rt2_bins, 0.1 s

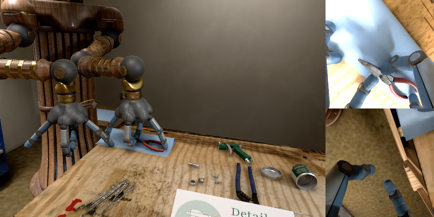R 729 -144 854, 0 1 -100, 91 -42 0, 31, tips 0 -25 179, 146 0 157, 0 25 179, -146 0 157. L 820 71 880, -10 10 -99, -70 70 14, 12, tips 0 15 161, 115 0 177, 1 -16 161, -116 0 176. Camera 1556 -275 1269, -81 51 -30, 52 85 5

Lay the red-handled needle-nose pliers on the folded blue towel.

0 128 128 128 128 128 128 215 128 128 128 128 128 128 128 128 128 128 128 128 128 129 128 128 128 128 255 128 128 128 128 128 128 128 128 128 128 128 128
